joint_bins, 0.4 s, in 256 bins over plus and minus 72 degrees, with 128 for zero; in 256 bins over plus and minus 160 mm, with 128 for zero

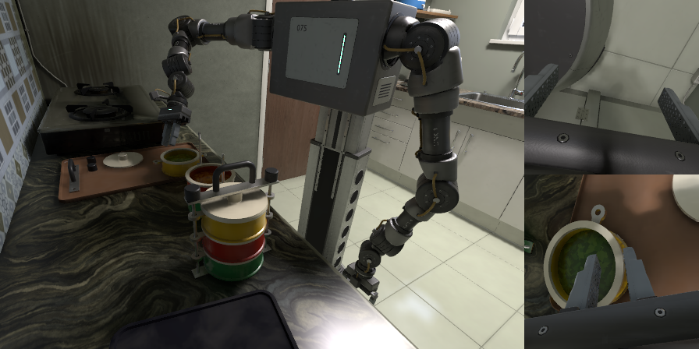R joints 88 78 -121 131 -22 -24 -70, 432 -340 935, 51 36 -78, 25 -93 -26, 26. L joints -9 23 -73 51 8 -25 59, 72 274 423, 9 0 -100, 21 98 2, 110. Torso joints 793. Base. Camera 844 479 1287, -65 -60 -47, -70 71 6

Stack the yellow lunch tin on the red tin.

119 123 127 122 139 127 122 61 128 128 128 128 128 128 128 255 128 128 128 128
